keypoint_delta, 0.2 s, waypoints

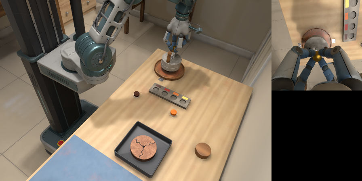R 229 633 882, 0 100 0, -100 0 -8, 18, tips 0 -18 156, 20 0 157, 0 19 157, -17 0 157. Base. Camera 791, 4 74 67, 100 -5 0

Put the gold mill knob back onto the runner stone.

R497524504484499499513499501t500533477i451500458m500453460r545500460 B500500500
